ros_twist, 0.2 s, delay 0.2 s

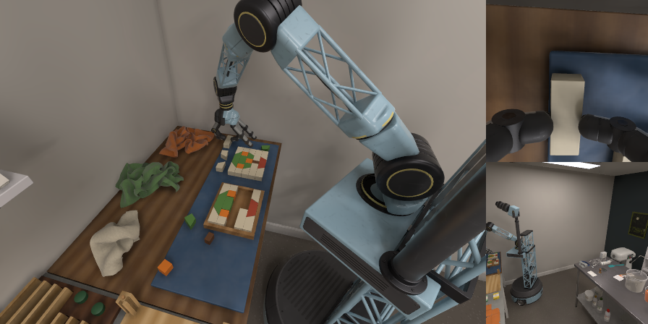R 746 41 37, -3 -4 -100, -82 -57 5, 21, tips 0 -24 159, 30 125 156, 0 20 161, -30 121 160. Camera 16 606 687, 56 -51 -65, -66 -75 3

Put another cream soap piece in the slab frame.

twist: {linear: {x: 0.000, y: 0.006, z: 0.069}, angular: {x: 0.00, y: 0.00, z: 0.00}}
gripper: {position: 0.006}
thumb: {thumb_x: 0.000, thumb_y: 0.010, thumb_z: 0.002}
index: {index_x: 0.000, index_y: -0.016, index_z: 0.010}
middle: {middle_x: 0.000, middle_y: -0.010, middle_z: 0.000}
ring: {ring_x: 0.000, ring_y: -0.032, ring_z: 0.027}
